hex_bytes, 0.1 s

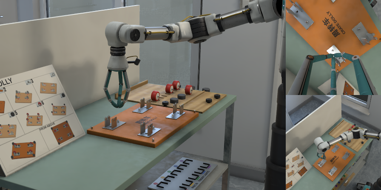R -95 537 1745, 0 100 0, -16 0 -99, 3, tips 0 -7 199, 7 4 199, -7 4 199. Base. Camera 636, 0 27 96, 100 0 0

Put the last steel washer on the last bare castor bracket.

7FF807800800800800FFF800800800800800800800800800800806800
